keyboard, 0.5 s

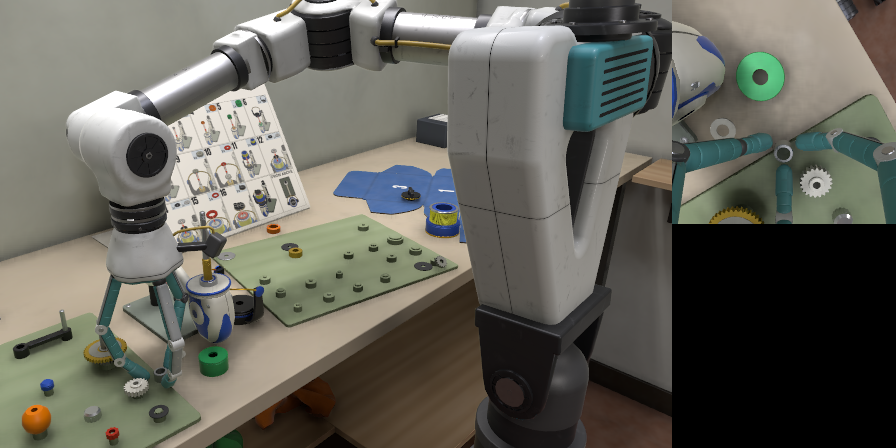R -220 468 619, 0 100 0, -32 0 -95, 24, tips 0 -19 200, 16 10 199, -16 9 199. Camera 486, 0 39 92, 100 -1 0

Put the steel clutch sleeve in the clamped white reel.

> x24 thumb 0 10 0 index -5 -4 0 middle 8 -5 0
